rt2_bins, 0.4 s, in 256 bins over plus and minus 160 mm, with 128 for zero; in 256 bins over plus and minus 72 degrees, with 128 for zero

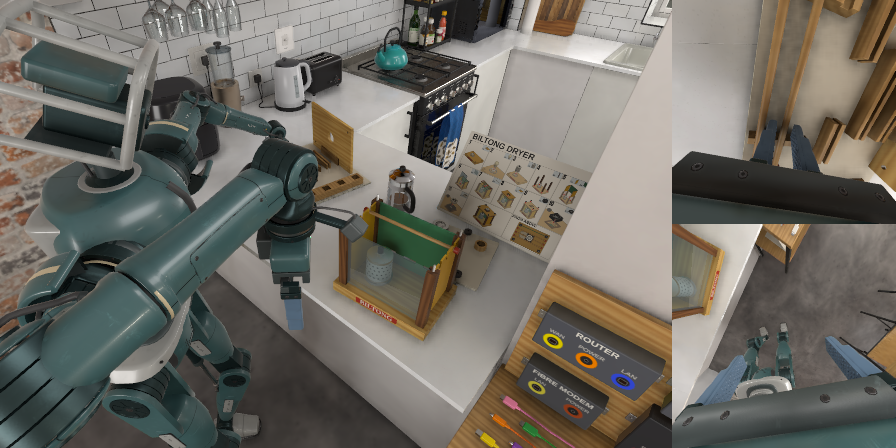R 358 -207 439, 0 0 -100, 0 -100 0, 110. L 273 702 35, 17 11 -98, 84 51 20, 21. Base. Camera 402 -603 899, 3 76 -65, 100 -4 0

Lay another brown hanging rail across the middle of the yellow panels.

0 128 128 128 128 128 128 0 128 128 126 128 127 128 223 128 128 128
